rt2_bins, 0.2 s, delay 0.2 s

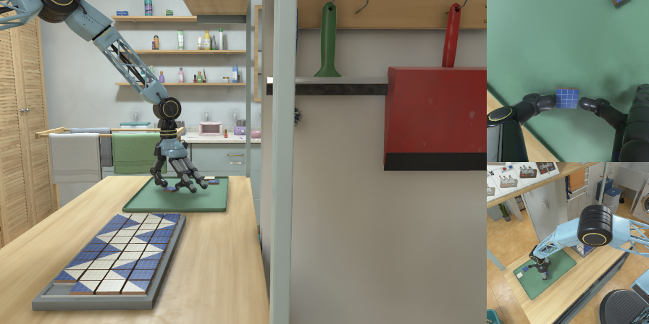R 644 538 18, 3 -1 -100, 90 -43 3, 38, tips 0 -32 158, 30 122 159, 0 29 160, -30 122 159. Camera 1041 -839 364, -10 98 -18, 99 10 0

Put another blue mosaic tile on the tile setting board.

0 128 128 128 128 128 128 199 128 131 128 128 127 129 128 125 128 128 128 128
